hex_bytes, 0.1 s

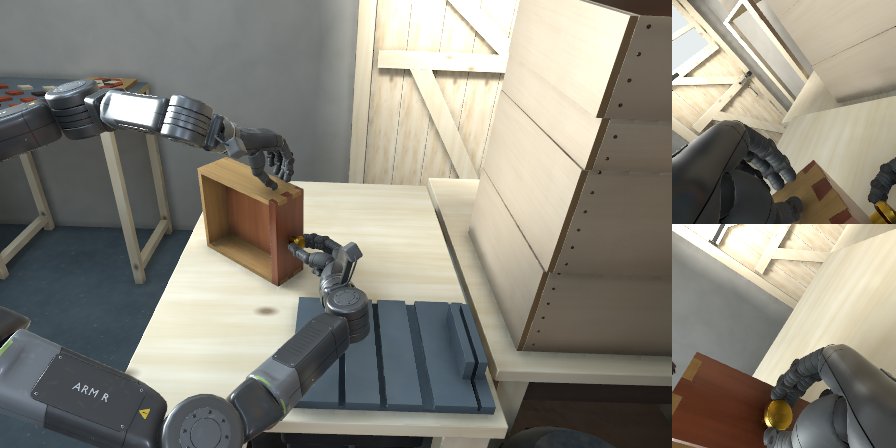R -48 541 787, -79 -1 61, 60 18 78, 25, tips 14 27 125, 24 66 125, 6 67 126, -10 40 66, -21 39 60. L -96 422 837, 26 94 22, -70 34 -62, 14, tips 15 -33 124, 21 -62 125, 4 -61 125, -13 -62 122, -28 -64 109. Base. Camera 642, 2 53 85, 100 -4 0

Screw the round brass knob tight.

800800800800803A68E9C80884C7EE7FC8107FC7F87D57F58008008007FF8007F2800800800800800800CC5800800800800800800800800800800800800800800800800800800
